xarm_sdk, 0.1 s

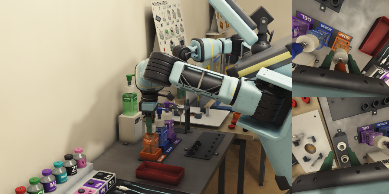R 512 -305 966, 0 0 -100, 1 100 0, 43. L 530 41 916, 0 0 -100, -19 98 0, 42. Base. Camera -62 1424 1491, 39 -88 -28, -92 -40 -2
right.set_servo_cartesian([512.0, -305.0, 965.8, 179.9, -0.2, 179.7])
right.set_gripper_position(331)
left.set_servo_cartesian([530.2, 40.6, 916.4, -179.8, -0.2, -169.0])
left.set_gripper_position(327)
base.move(0.0, 0.0, 0.0)

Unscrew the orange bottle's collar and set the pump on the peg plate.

right.set_servo_cartesian([512.0, -305.0, 964.1, 180.0, -0.4, 179.7])
left.set_servo_cartesian([531.6, 40.7, 916.4, -179.8, -0.2, -141.0])
left.set_gripper_position(253)
base.move(0.0, 0.1, 0.0)
